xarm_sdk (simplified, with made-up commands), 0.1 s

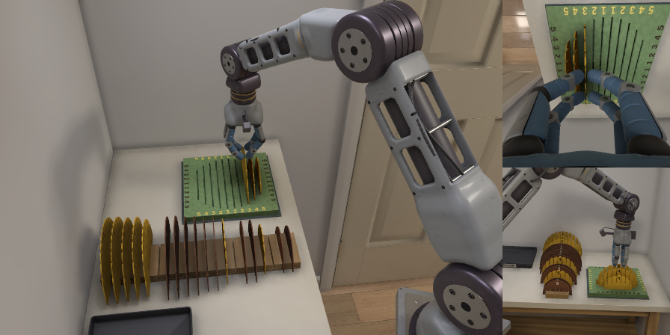R 799 -392 119, 0 1 -100, 94 35 0, 3, tips 18 -10 146, 18 9 146, -18 10 146, -18 -10 147. Base. Camera 566 536 854, 17 -75 -64, -97 -23 0
arm.set_servo_cartesian([798.9, -391.5, 119.1, -180.0, -0.6, 110.6])
arm.set_gripper_position(22)
arm.move_thumb(18.5, -10.0, 146.1)
arm.move_index(18.4, 9.3, 146.1)
arm.move_middle(-18.4, 9.9, 146.2)
arm.move_ring(-18.4, -10.1, 146.6)
base.move(0.0, 0.0, 0.0)

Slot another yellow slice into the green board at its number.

arm.set_servo_cartesian([805.1, -378.8, 148.1, -180.0, -0.6, 110.7])
arm.set_gripper_position(27)
arm.move_thumb(18.5, -9.5, 146.0)
arm.move_middle(-18.4, 10.7, 146.2)
arm.move_ring(-18.4, -9.8, 146.6)
base.move(0.1, 0.0, 0.0)
